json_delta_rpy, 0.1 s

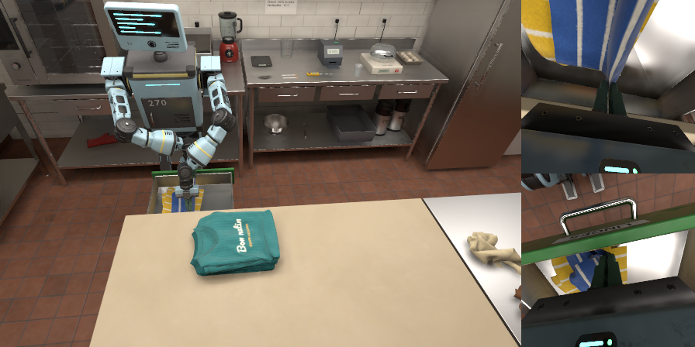R 310 110 783, 1 3 -100, 0 100 3, 3. L 563 99 784, 35 2 -94, 0 100 2, 5. Base. Camera 1680 296 2004, -74 11 -67, 12 99 3

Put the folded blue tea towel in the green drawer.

{"right": {"position": {"x": 0.1, "y": 7.7, "z": -7.9}, "rotation": {"roll": 0.3, "pitch": 0.0, "yaw": 0.0}, "grip": 0.04}, "left": {"position": {"x": 0.5, "y": 7.5, "z": -8.4}, "rotation": {"roll": 0.3, "pitch": 0.0, "yaw": 0.3}, "grip": 0.00}}
